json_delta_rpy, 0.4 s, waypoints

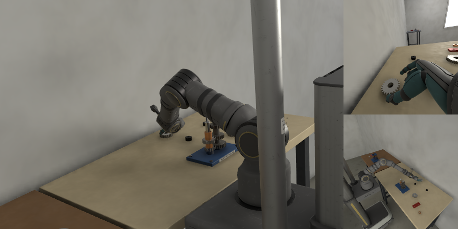R 652 -295 31, 78 -17 -60, -22 -98 0, 41, tips 13 2 105, 13 76 106, 6 37 62. Base. Camera -487 876 624, 66 -69 -31, -74 -66 -11

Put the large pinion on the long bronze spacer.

{"arm": {"position": {"x": 24.1, "y": -5.6, "z": -19.8}, "grip": 0.52, "thumb": {"thumb_x": 0.1, "thumb_y": -0.8, "thumb_z": 0.0}, "index": {"index_x": -0.2, "index_y": 0.7, "index_z": -0.1}, "middle": {"middle_x": 0.0, "middle_y": 0.0, "middle_z": 1.0}}, "base": {"forward": 0.0, "left": 0.1, "turn_left": 0.0}}
